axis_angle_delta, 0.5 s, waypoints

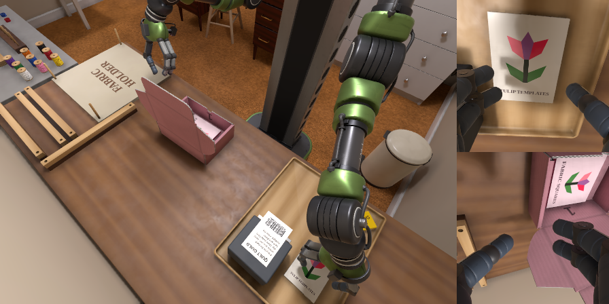R 477 -244 178, 37 36 -85, -20 93 31, 39, tips 0 -28 145, 12 28 147, -12 27 147. L 642 471 64, 7 -1 -100, 7 100 0, 68, tips 0 43 146, 12 -47 147, -12 -39 147. Base. Camera 835 334 690, -42 -33 -84, -64 77 1

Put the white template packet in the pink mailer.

right position: 0.1 0.0 -0.1; rotation: 0.26 0.21 0.94 0.3; gripper: 3.9; thumb: 0.0 0.1 0.0; index: 0.0 -0.1 -0.1; middle: 0.0 0.0 0.0
left position: 0.0 0.0 0.0; rotation: -0.30 0.95 0.10 0.1; gripper: 7.9; thumb: 0.0 0.7 0.0; index: 0.0 -0.2 -0.1; middle: 0.0 -1.0 0.0
base: 0.0 0.0 0.0
